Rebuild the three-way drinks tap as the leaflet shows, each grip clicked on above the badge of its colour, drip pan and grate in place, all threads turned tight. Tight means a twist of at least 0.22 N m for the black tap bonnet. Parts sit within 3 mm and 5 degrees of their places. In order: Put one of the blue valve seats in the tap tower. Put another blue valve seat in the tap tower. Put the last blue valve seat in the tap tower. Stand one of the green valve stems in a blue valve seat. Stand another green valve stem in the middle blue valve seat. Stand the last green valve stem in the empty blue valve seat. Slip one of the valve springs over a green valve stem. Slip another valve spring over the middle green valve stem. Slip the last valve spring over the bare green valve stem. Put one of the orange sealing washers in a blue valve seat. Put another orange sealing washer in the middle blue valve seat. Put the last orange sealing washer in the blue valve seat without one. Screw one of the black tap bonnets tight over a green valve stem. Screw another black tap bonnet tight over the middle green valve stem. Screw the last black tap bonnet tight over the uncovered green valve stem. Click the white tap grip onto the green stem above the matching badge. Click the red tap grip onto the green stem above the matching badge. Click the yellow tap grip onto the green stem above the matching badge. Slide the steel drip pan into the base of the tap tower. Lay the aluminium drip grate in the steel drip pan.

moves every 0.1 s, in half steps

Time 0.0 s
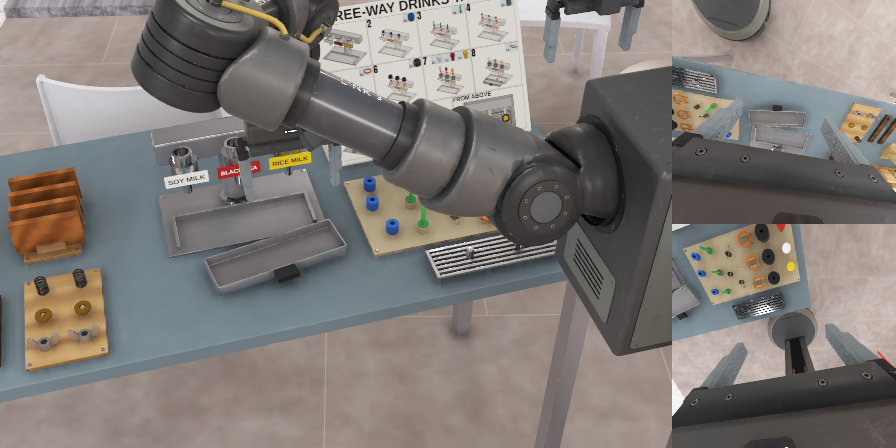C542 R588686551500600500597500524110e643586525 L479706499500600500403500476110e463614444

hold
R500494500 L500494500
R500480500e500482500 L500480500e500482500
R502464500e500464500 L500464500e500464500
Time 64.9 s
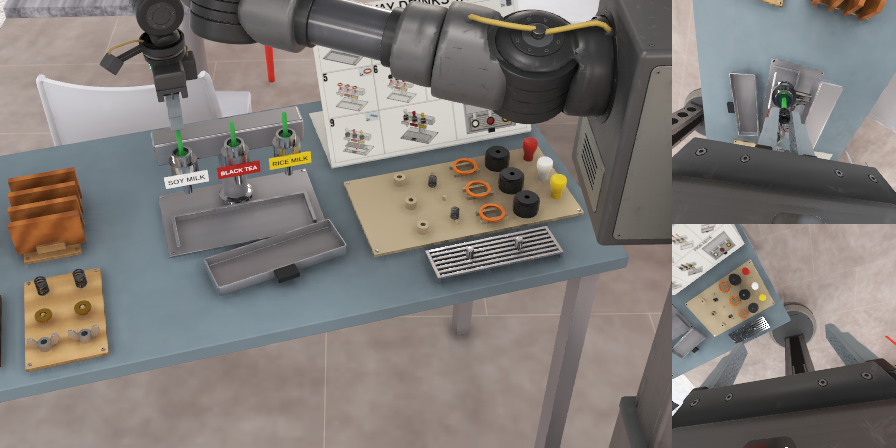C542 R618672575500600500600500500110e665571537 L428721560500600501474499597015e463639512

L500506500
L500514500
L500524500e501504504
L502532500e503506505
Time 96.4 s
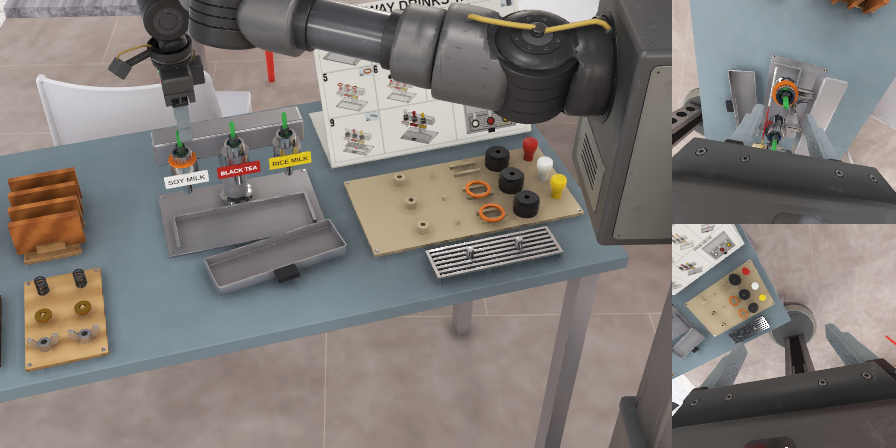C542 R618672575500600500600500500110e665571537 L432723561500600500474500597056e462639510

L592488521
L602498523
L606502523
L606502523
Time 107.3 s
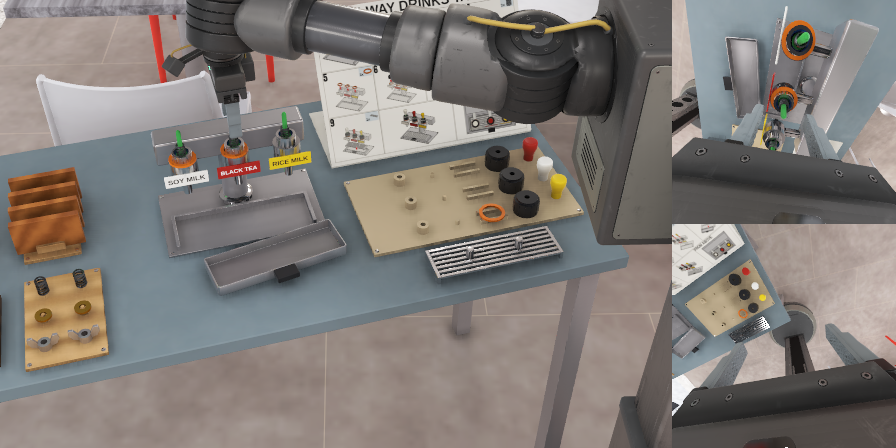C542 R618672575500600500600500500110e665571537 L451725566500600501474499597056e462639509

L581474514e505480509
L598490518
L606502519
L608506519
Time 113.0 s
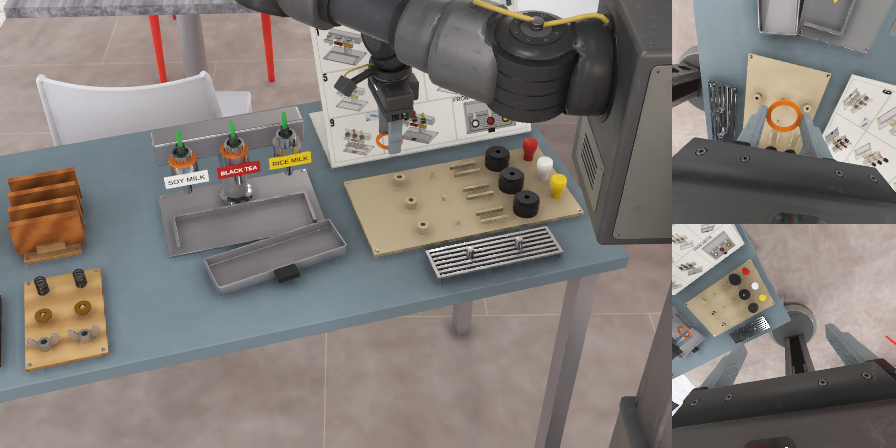C542 R618672575500600500600500500110e665571537 L513738570500600500474500597046e474641533

L416442508
L414442508
L412446506
L410452505
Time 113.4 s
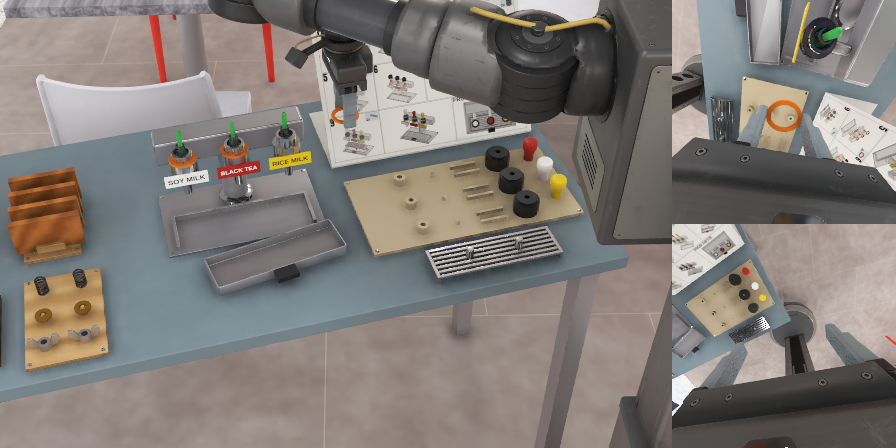C542 R618672575500600500600500500110e665571537 L495726572501600500474500597046e467637521

L405466503
L403484498e486492468
L417506498e491498479
L444524498
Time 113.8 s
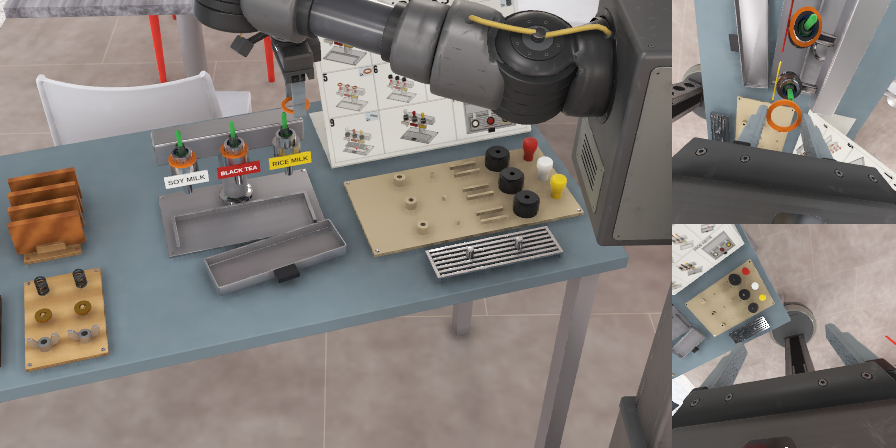C542 R618672575500600500600500500110e665572536 L475722572501600500474500597046e464636515

L472540500
L490548501
L500546500
L502538500
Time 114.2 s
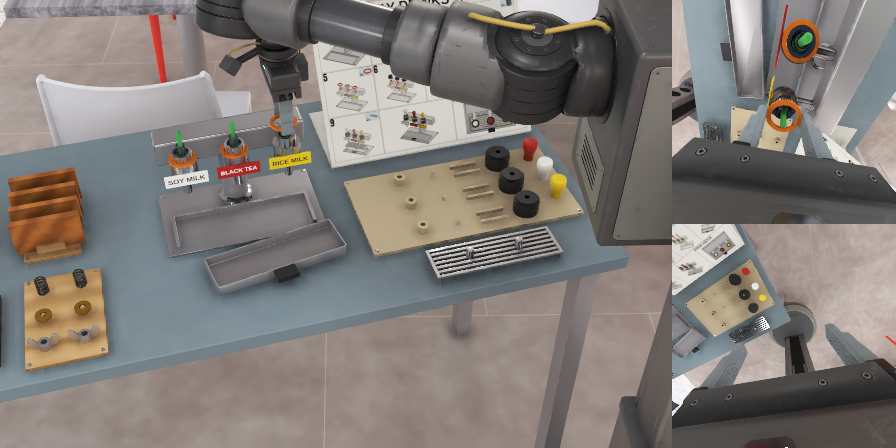C542 R618672575500600500600500500110e665572536 L471732571500600500474500597046e464639516

L502520500
hold
hold
hold
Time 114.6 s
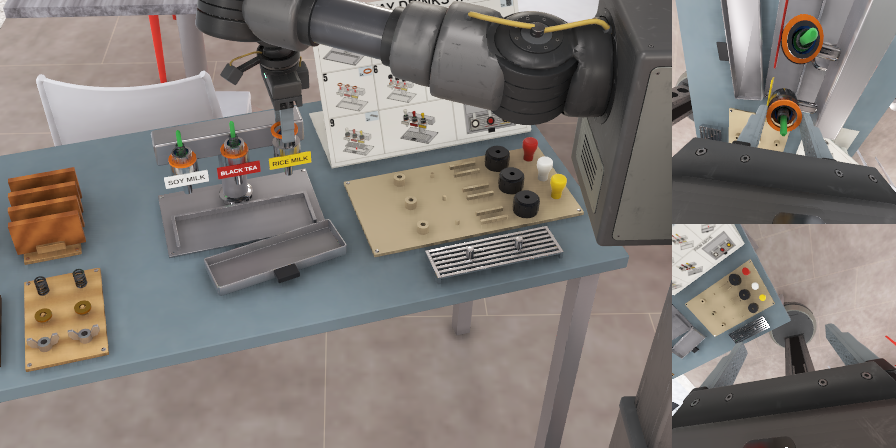C542 R618672575500600500600500500110e665572536 L471734572500600500474500597046e465640516

L500500500
L500504500
L502508500
L502512500
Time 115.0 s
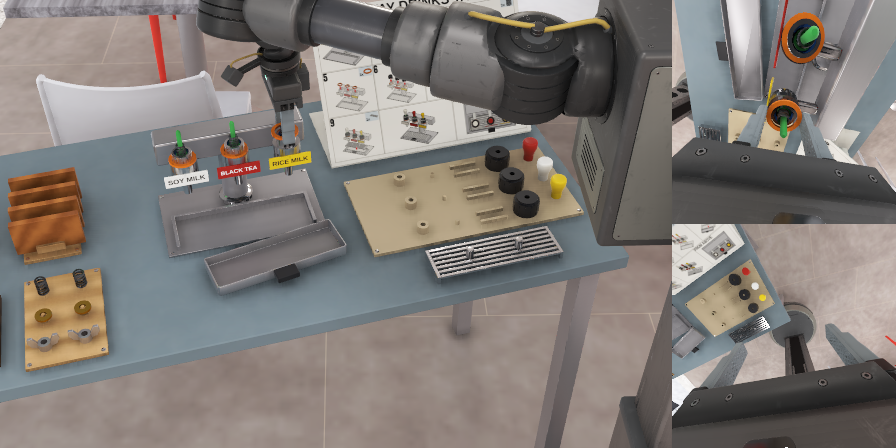C542 R618672575500600500600500500110e665572536 L471736572500600500474500597046e465641516

L502514500
L500516500
L500516500
L500514498
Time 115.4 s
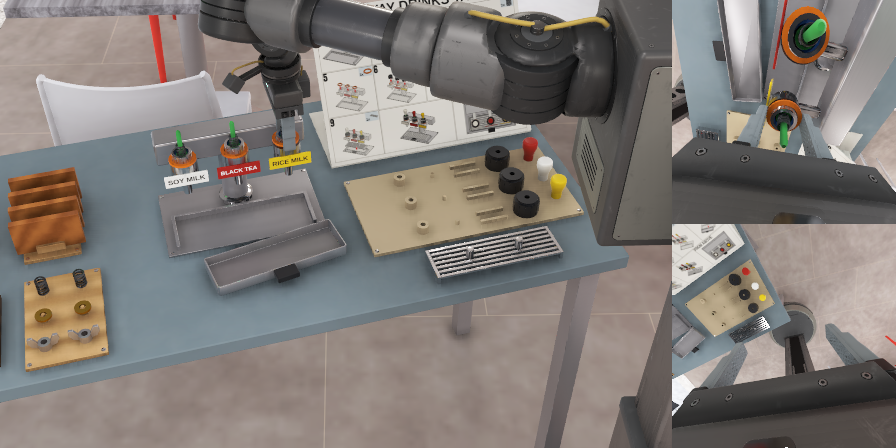C542 R618672575500600500600500500110e665572536 L471739572500600500474500597046e465642517

hold
hold
L500500500500500500510
hold
hold
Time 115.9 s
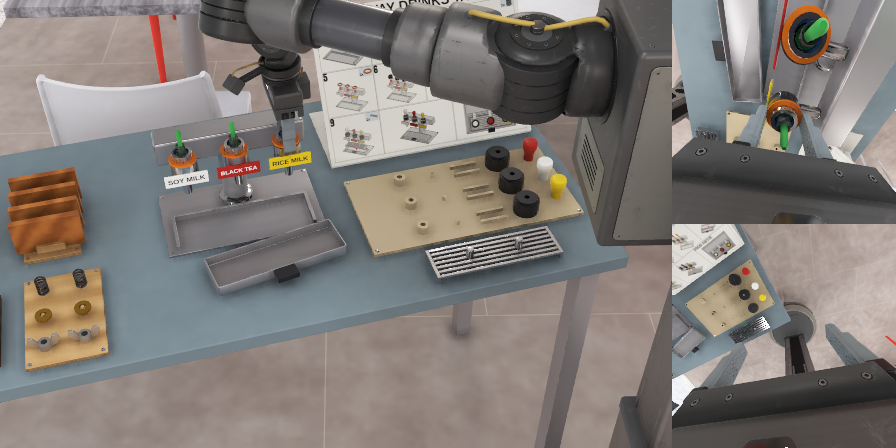C542 R618672575500600500600500500110e665572536 L471739572500600500474500597048e465642518

hold
L500496500
L500476500
L502452500
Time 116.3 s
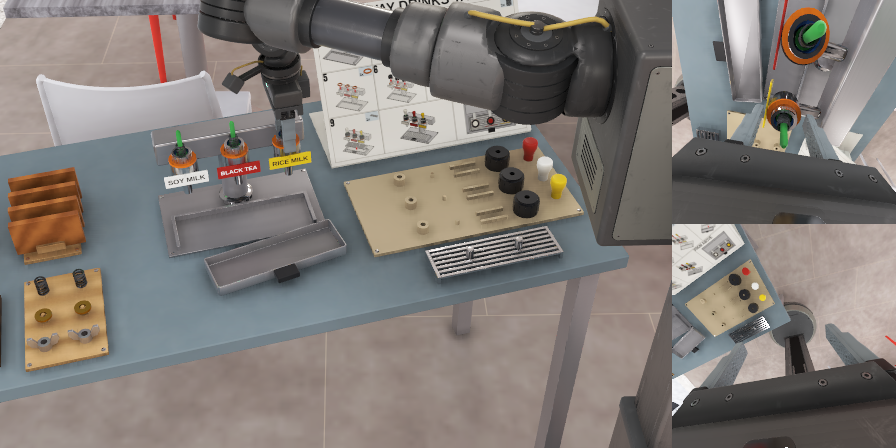C542 R618672575500600500600500500110e665572536 L471738572500600500474500597056e465642517

L502434498
L506426499
L532442503
L564466505e508478515
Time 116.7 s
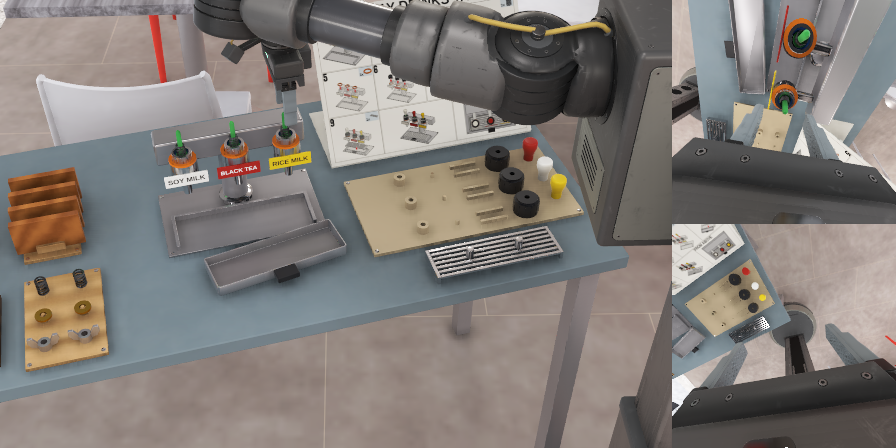C542 R618672575500600500600500500110e665572536 L474724572500600501474499597056e464637515

L587496514e517484537
L598518522
L599534528
L594540532
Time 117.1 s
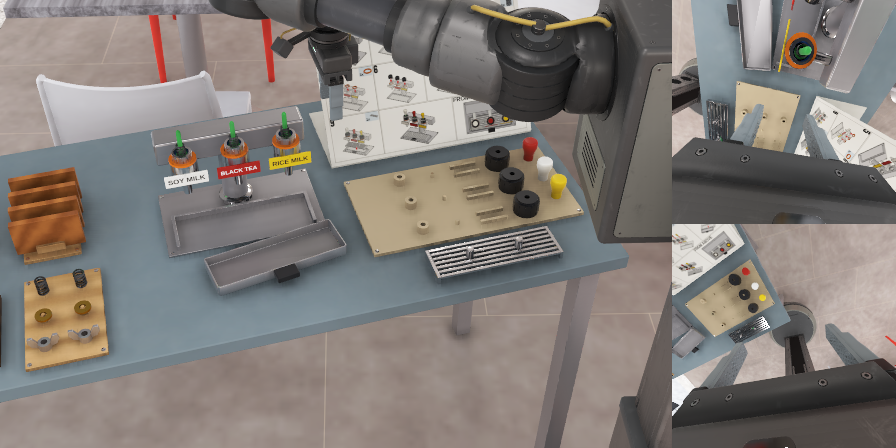C542 R618672575500600500600500500110e665571537 L494726576500600500474500597056e469636525

L592542533
L593542531e549514570
L592542533e555512570
L592540533
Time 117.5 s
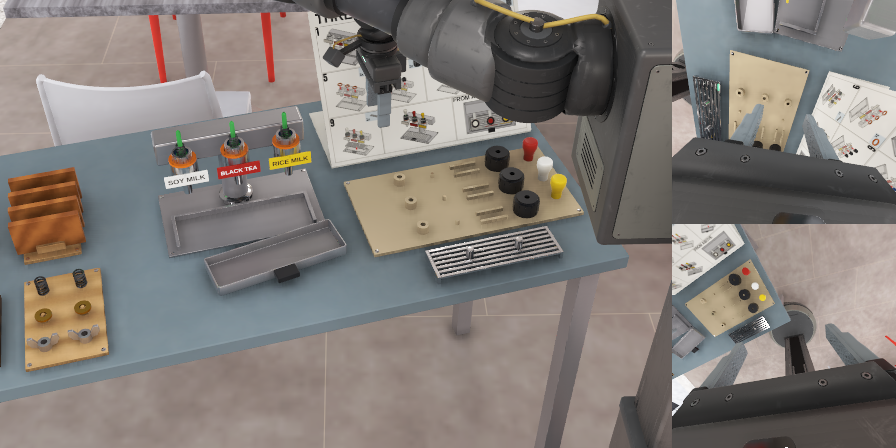C542 R618672575500600500600500500110e665571537 L513736583500600500474500597056e480639541

L594540534
L594544534500500500503
L592542535
L590540533
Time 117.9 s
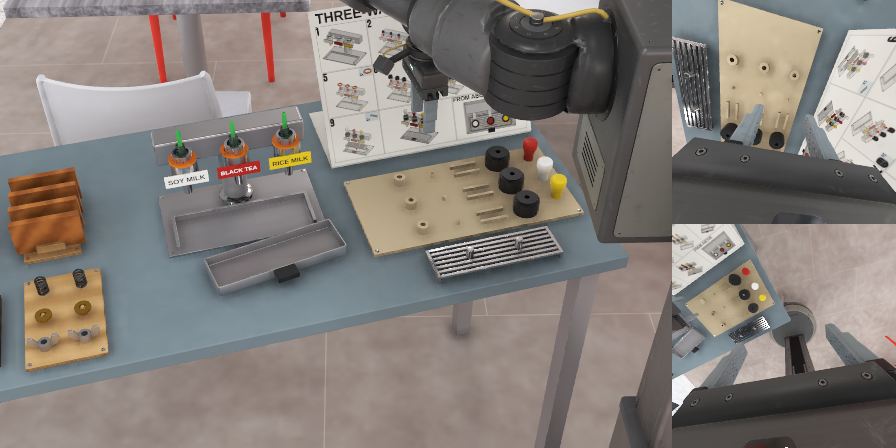C542 R618672575500600500600500500110e665571537 L534745591500600500474500597059e495646555

L591542531
L592542533e583530544
L594542534e589528541
L590542533
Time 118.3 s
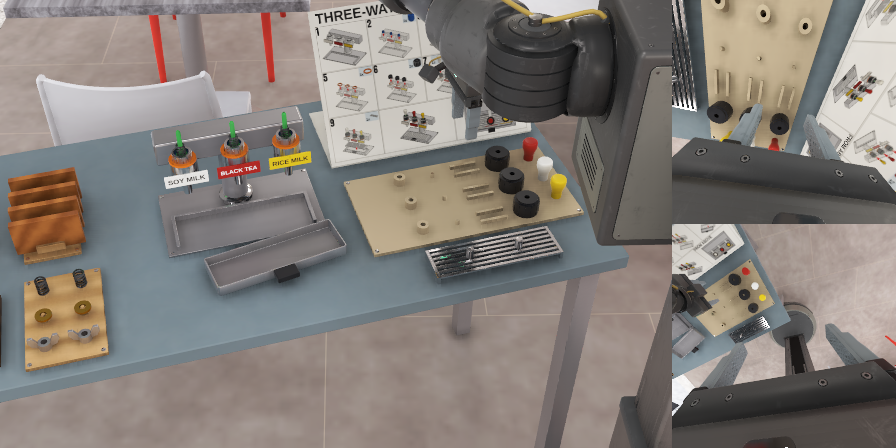C542 R618672575500600500600500500110e665571537 L554754598500600500474500597059e514653565

L585546530
L573550527
L546548517
L519540507
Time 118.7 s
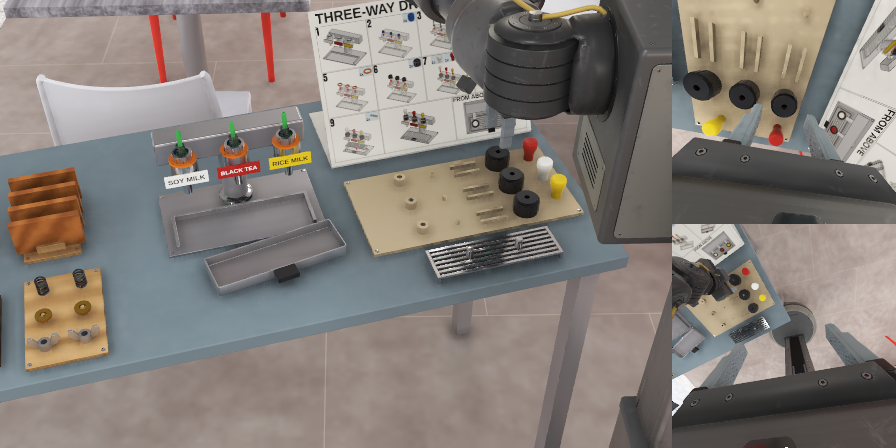C542 R618672575500600500600500500110e665571537 L569765604500600499474501597059e531662569

L504524503
hold
hold
hold
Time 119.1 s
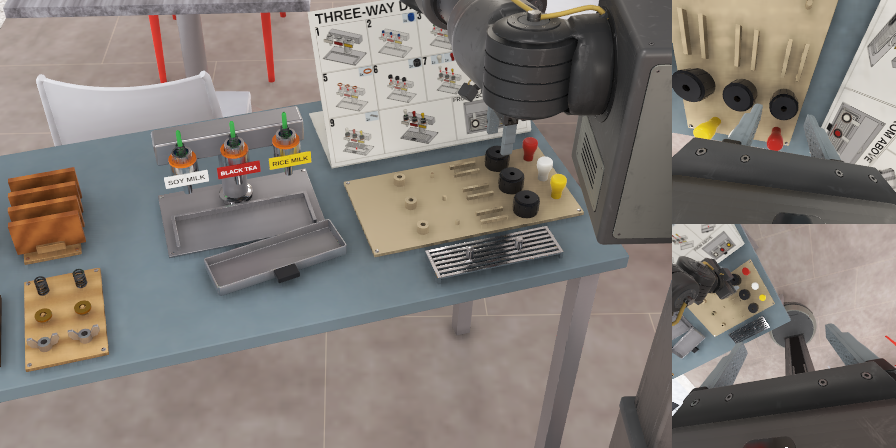C542 R618672575500600500600500500110e665571537 L570768604500600500474500597059e533664569

L500514500
L500530500
L500538498
L500538500
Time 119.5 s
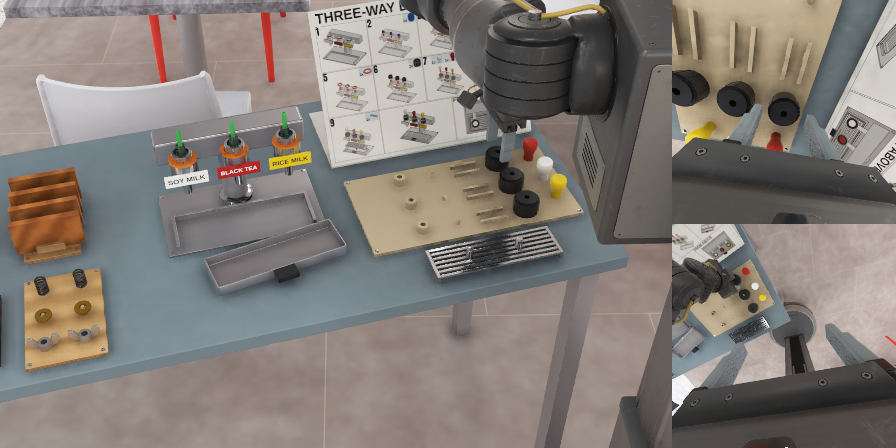C542 R618672575500600500600500500110e665571537 L570773604500600500474500597059e534668569

L500534500
L500526500
L500514500
hold
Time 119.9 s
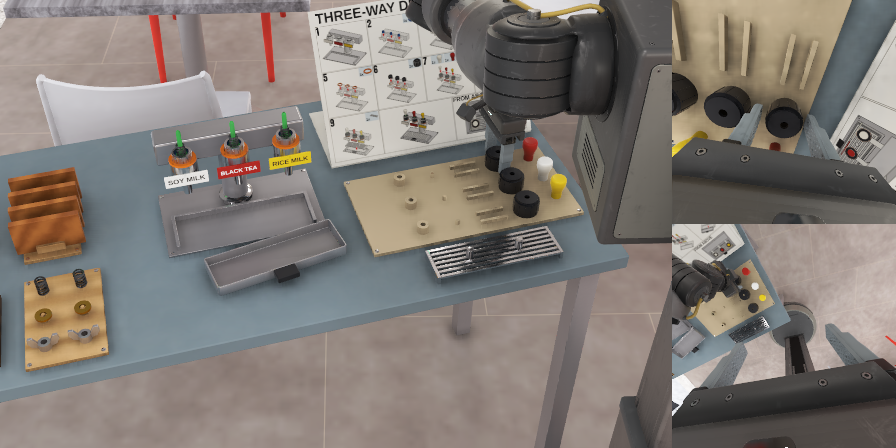C542 R618672575500600500600500500110e665571537 L570779604500600500474500597059e536672568

L500500500
L498500498502500500460
L498500500502500500460
L500500500500500500460
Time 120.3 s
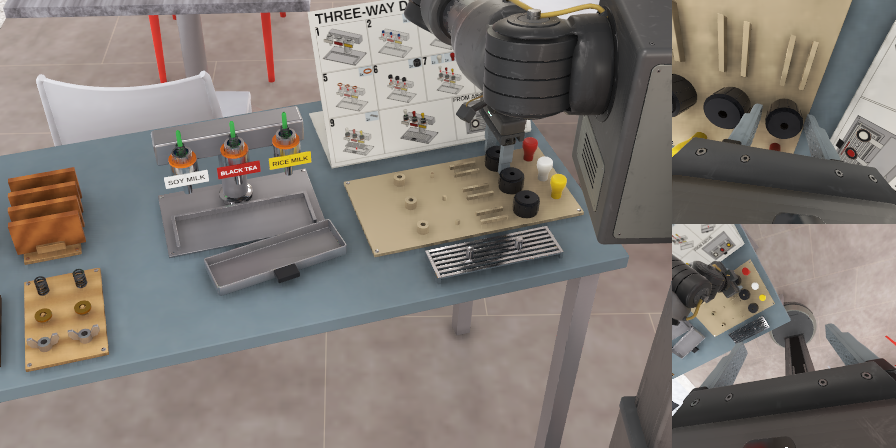C542 R618672575500600500600500500110e665571537 L569779604500600501474499597056e536672568

L502500500500500500460
L500500498500500500460
L500500500500500500490
L500500500500500500490
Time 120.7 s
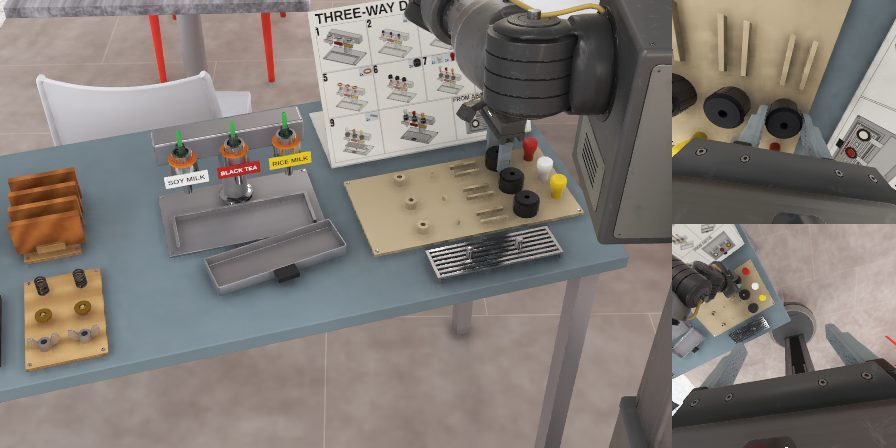C542 R618672575500600500600500500110e665571537 L569779604500600501474499597045e536672568

L500500500500500500490
hold
hold
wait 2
L498476498
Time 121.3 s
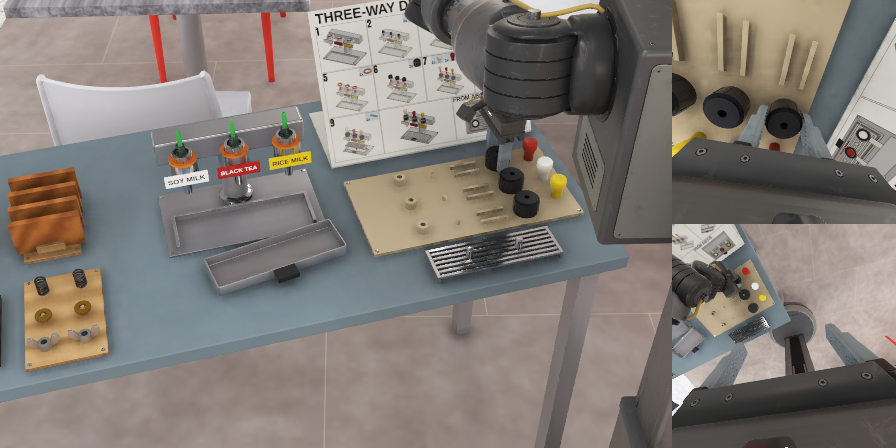C542 R618672575500600500600500500110e665571537 L569778604500600501474499597045e536672568

L492454497500496500500e475462507
L469440492500486500500e451452503
L444440480498474500500
L427442475498468498500
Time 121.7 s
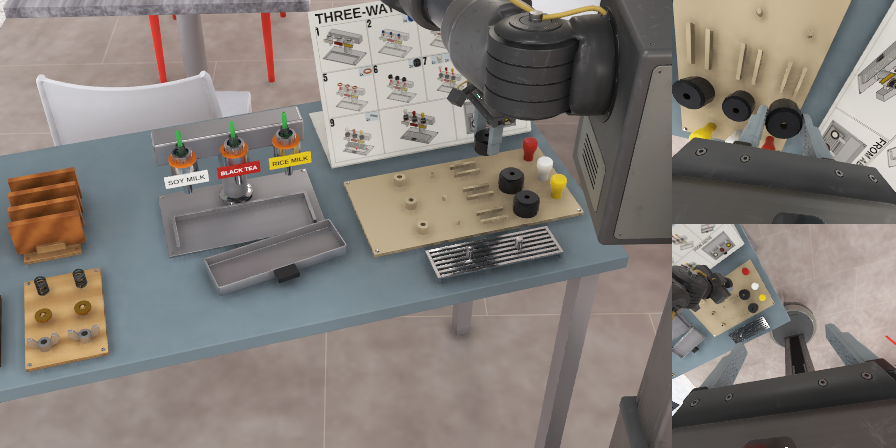C542 R618672575500600500600500500110e665571537 L561766601500600501461499592045e525664568

L423448473498466498500
L421450475500464500500
L423452473498464500500
L423450475498464500500e424464463
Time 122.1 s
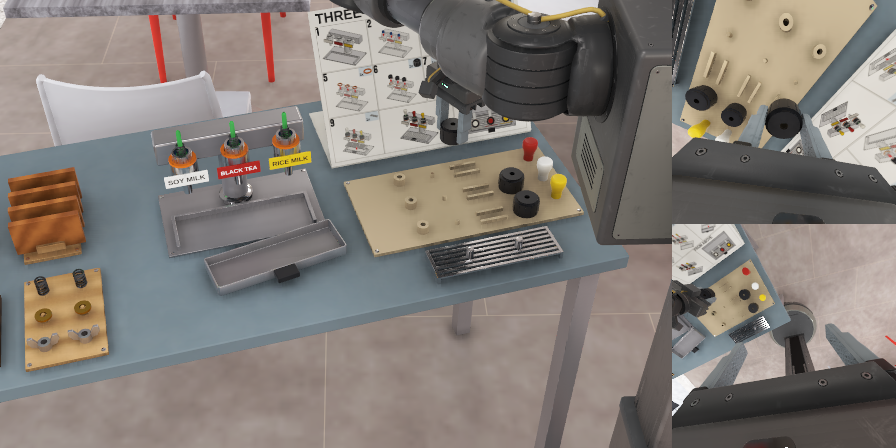C542 R618672575500600500600500500110e665571537 L544755595501600501438500579045e506657561

L423452475500464500500
L421450475500464500500
L421450473498464500500
L421450473498464500500
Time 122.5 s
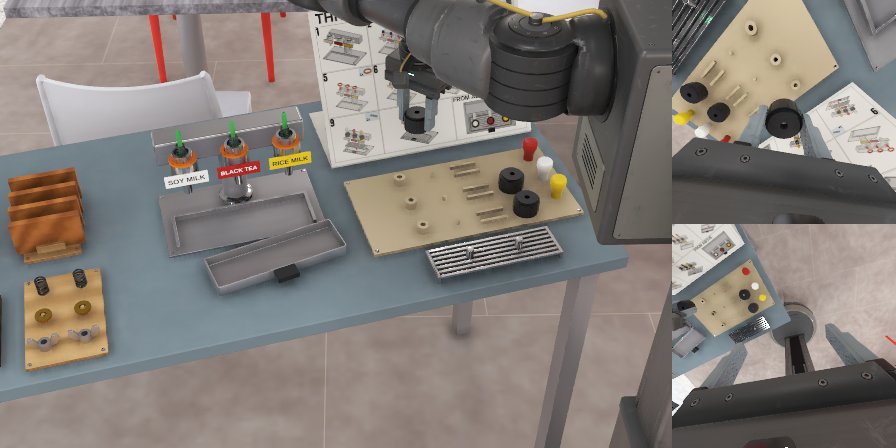C542 R618672575500600500600500500110e665571537 L527744590500600501419500559045e490650551

L425452473500466500500
L423450475500464500500
L423450475498464502500e456458451
L423450475498464502500e460450452
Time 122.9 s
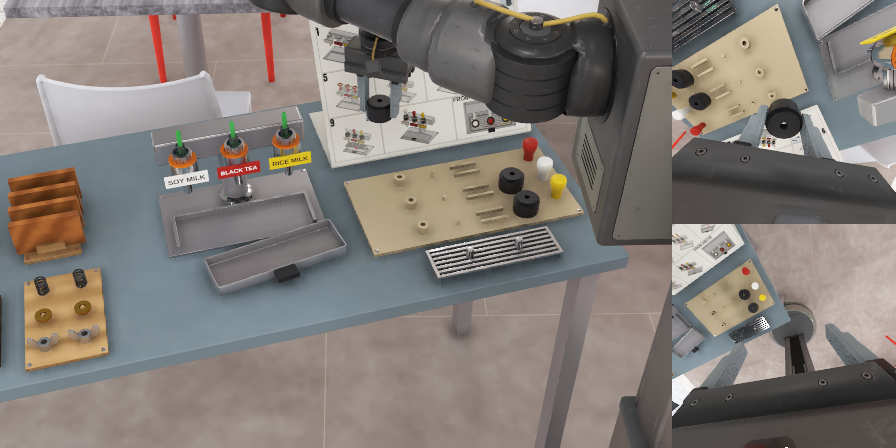C542 R618672575500600500600500500110e665571537 L510733584500600501406500535045e479643539

L423450475500464500500e461452446
L423450473500466500500e463464444
L423450473500466500500e469470447
L419456474498464500500e471474447
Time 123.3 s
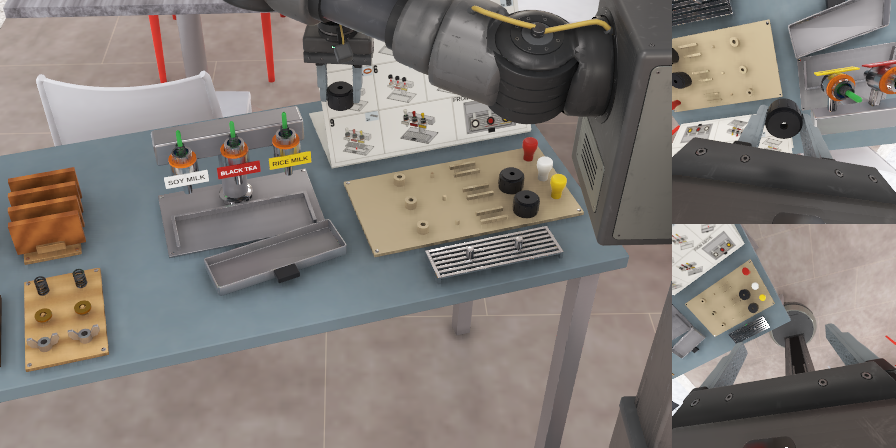C542 R618672575500600500600500500110e665571537 L493722579501600501400500509045e471635527

L417466474498464500500e475482450
L413478473500464502500
L409488473500464502500
L407496475500464500500
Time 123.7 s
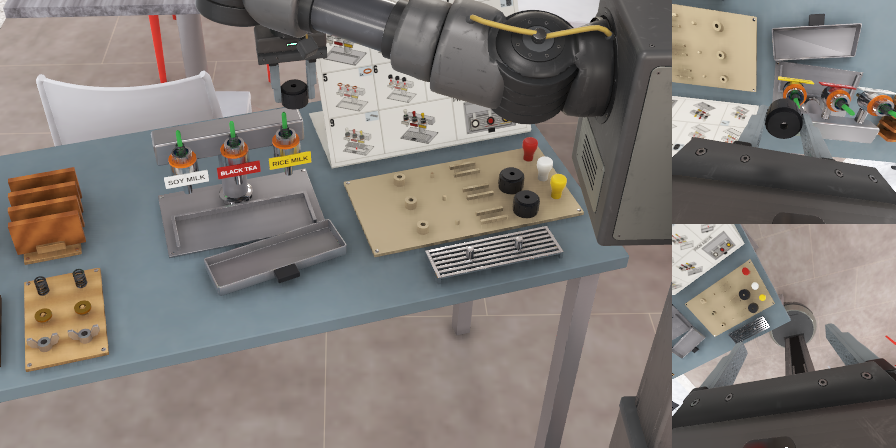C542 R618672575500600500600500500110e665572536 L473718573501600500402501481045e465634516

L405498474500464500500
L405500474500464502500
L405500474500466502500
L405500474500466502500
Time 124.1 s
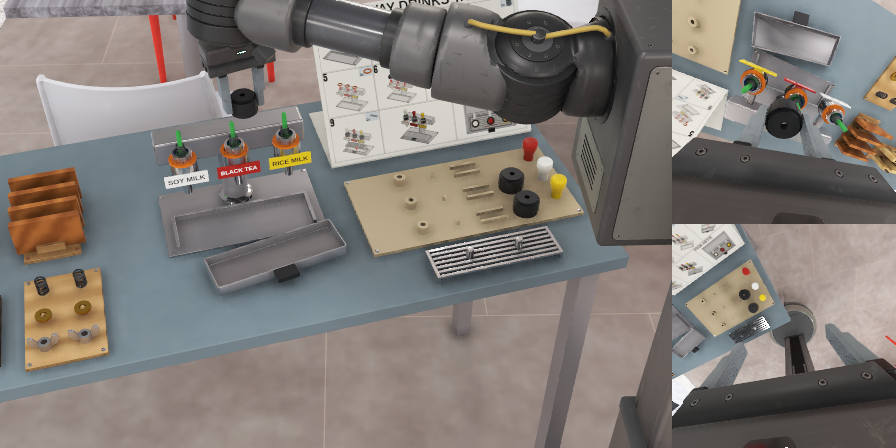C542 R618672575500600500600500500110e665571536 L452718567501600500410501456045e462636509

L405500474500464502500
L405500472500464502500e501500504
L409502475500466502500e504498513
L424514481500472502500e505506519
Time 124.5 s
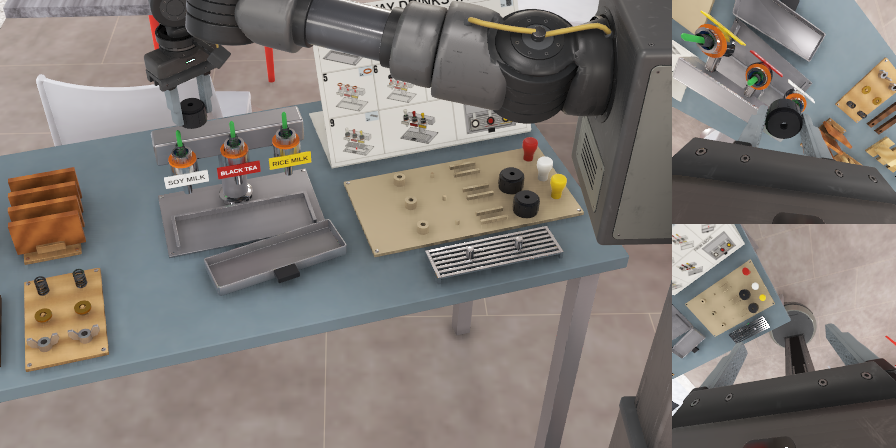C542 R618672575500600500600500500110e665571537 L432719561501600501425501434045e462637510

L449528487500482502500
L475540494500490502500
L492546499
L500546500
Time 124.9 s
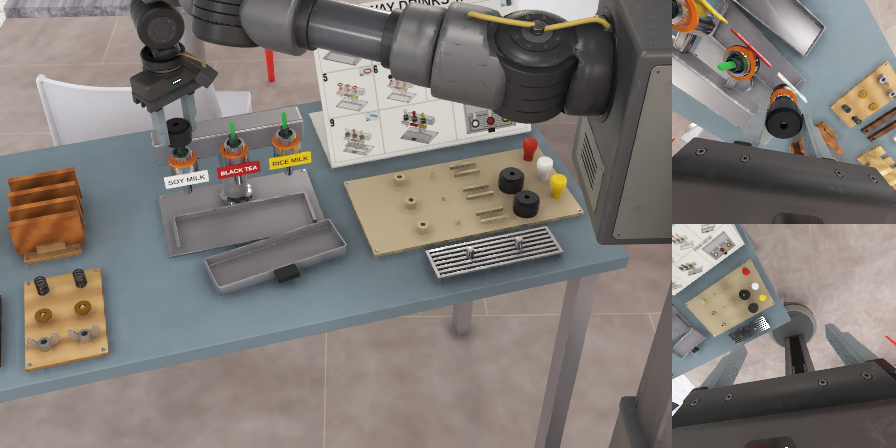C542 R618672575500600500600500500110e665571537 L427728560500600500429500429045e463641513

L502538500
L502520500
L502506500
hold
hold
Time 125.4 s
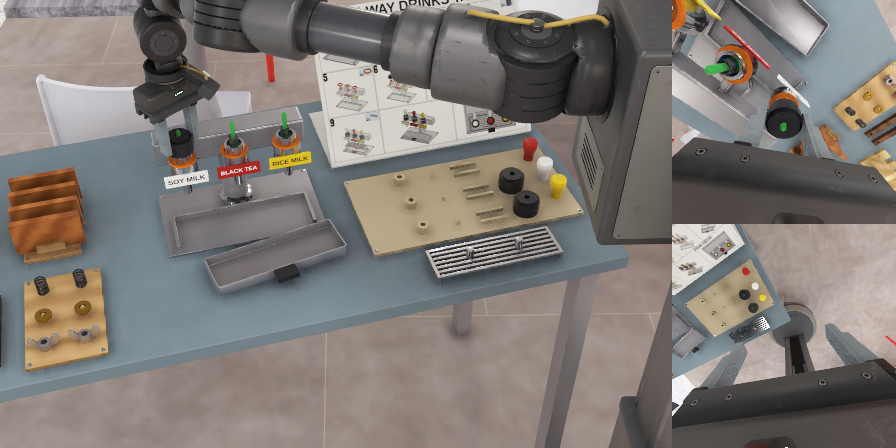C542 R618672575500600500600500500110e665571537 L427732560500600500429500429045e463643514

L500498500
hold
L500502500
L502508500
L502512500
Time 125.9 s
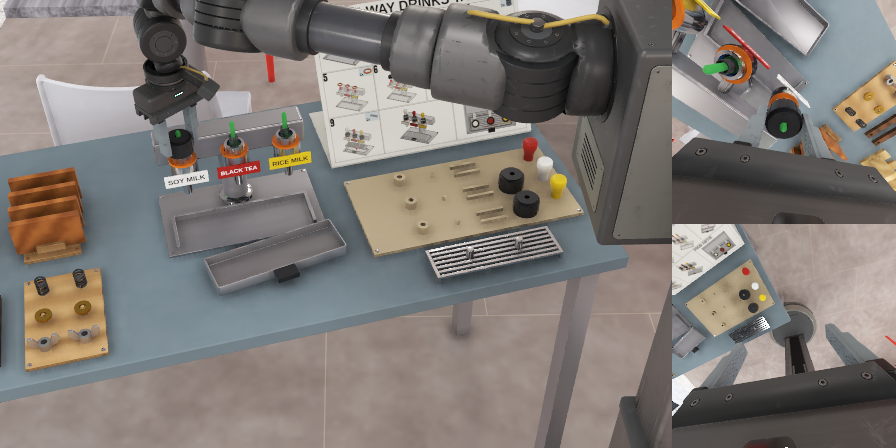C542 R618672575500600500600500500110e665571537 L427733560500600500429500429045e463644514

L502514500
L500512500
hold
hold
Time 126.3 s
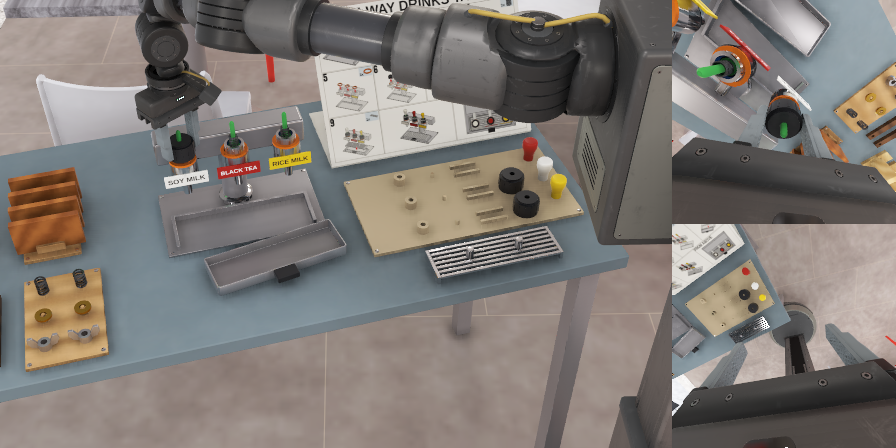C542 R618672575500600500600500500110e665571537 L428735560500600500429500429045e464645515

hold
L500504500500546500500
L500504500500592500500
L500504500500608500500
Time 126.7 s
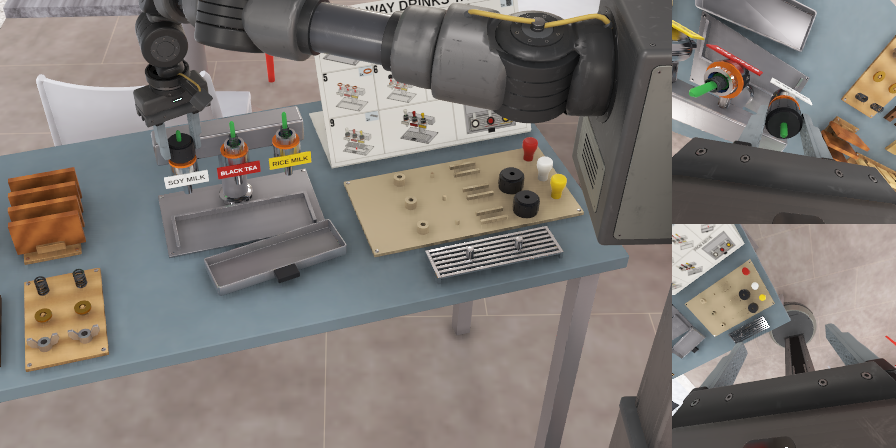C542 R618672575500600500600500500110e665571537 L428735560500600500410500456044e464644515

L500504500500610500500
L500502500500612500500e500508498
L500502500500612500500
L500502500500610500500
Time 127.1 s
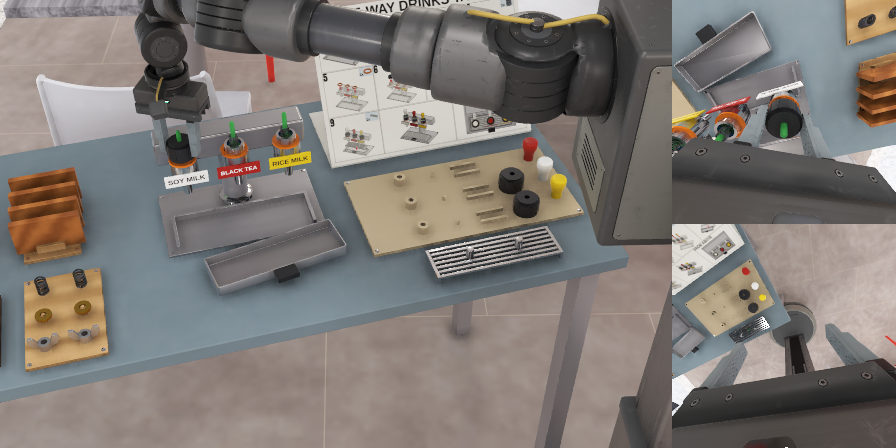C542 R618672575500600500600500500110e665571537 L427735560500600500407500536044e464645515

L500502500500610500500
L502502500500610500500e500504500
L502502500500612500500
L502502500500610500500
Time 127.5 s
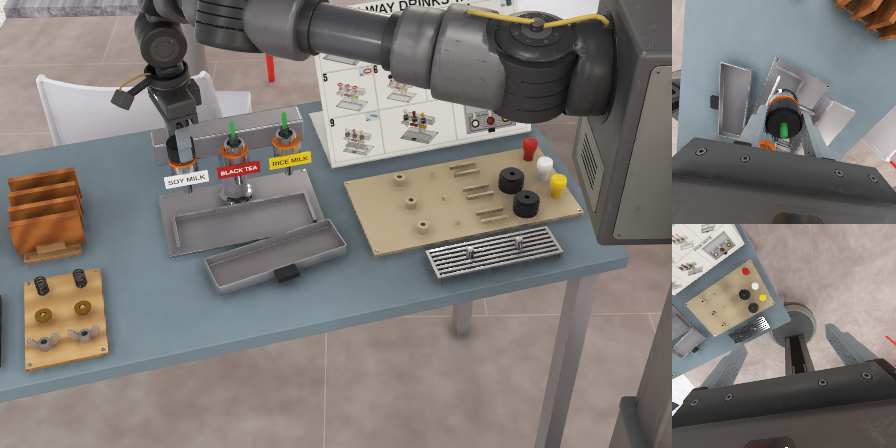C542 R618672575500600500600500500110e665571537 L427735560500600500463500593044e464644515

L502502500500608500500
L502502500500610500500e500504500
L502502500500610500500
L502502498502612500500e499504496
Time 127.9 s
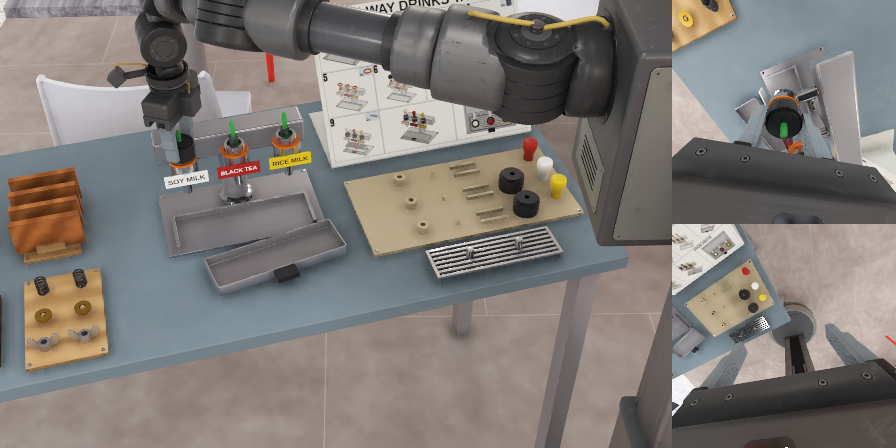C542 R618672575500600500600500500110e665572536 L427735560500600500542500591044e464644515

Re500498502 L502502498502612500500
L502502498500608500500
L500502498500608500500
L500502498500610500500
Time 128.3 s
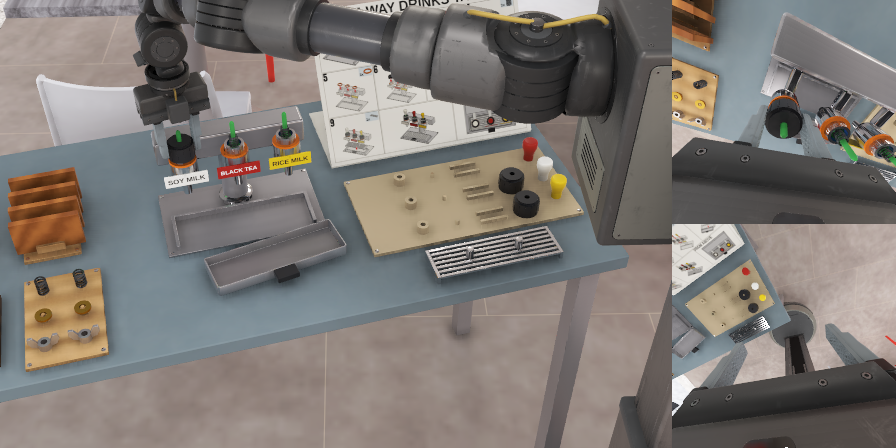C542 R618672575500600500600500500110e665571537 L427735560500600500595500531044e464644515

L500502498500610500500e500504500
L500500498500612500500
L500500498500610500500
L500500498500610500500
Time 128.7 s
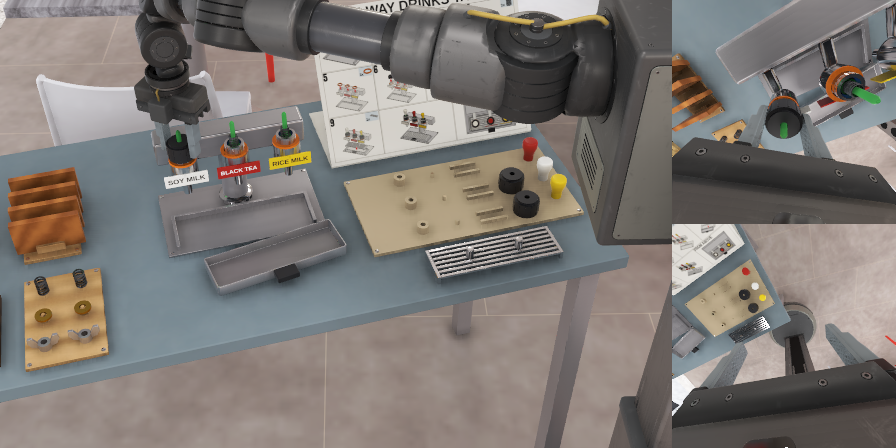C542 R618672575500600500600500500110e665571537 L428735560500600500587500450044e464644515

L500500498500602500500
L500500498500562500500
L500500498500522500500
hold
